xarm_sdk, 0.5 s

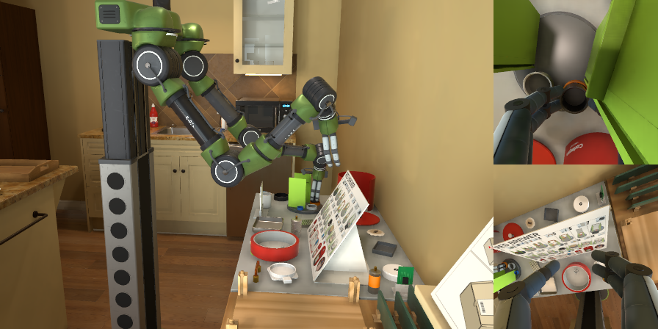R 625 -178 382, 23 14 -96, -17 -97 -18, 46, tips 0 -32 145, 12 31 146, -12 31 146. L 614 461 55, -10 0 -100, 15 99 -1, 33, tips 0 25 145, 12 -26 147, -12 -25 146. Base. Camera 485 -1459 656, -10 97 -23, 99 11 1
right.set_servo_cartesian([625.5, -178.2, 382.3, -169.4, -11.2, -12.2])
right.set_gripper_position(313)
right.move_thumb(0.0, -32.3, 145.5)
right.move_index(11.5, 31.2, 146.4)
right.move_middle(-11.5, 31.2, 146.4)
left.set_servo_cartesian([614.4, 460.8, 54.8, -179.3, -5.7, 171.5])
left.set_gripper_position(225)
left.move_thumb(0.0, 25.0, 145.0)
left.move_index(11.5, -25.9, 146.6)
left.move_middle(-11.5, -25.1, 146.1)
base.move(0.0, 0.0, 0.0)

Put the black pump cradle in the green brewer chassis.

right.set_servo_cartesian([625.3, -178.1, 382.2, -169.4, -11.3, -12.2])
right.set_gripper_position(315)
right.move_thumb(0.0, -32.6, 145.9)
right.move_index(11.5, 30.8, 146.7)
right.move_middle(-11.5, 30.8, 146.7)
left.set_servo_cartesian([616.6, 461.7, 45.8, -179.8, -6.3, 171.1])
left.set_gripper_position(126)
left.move_thumb(0.0, 10.6, 140.8)
left.move_index(11.5, -11.4, 142.6)
left.move_middle(-11.5, -13.2, 142.9)
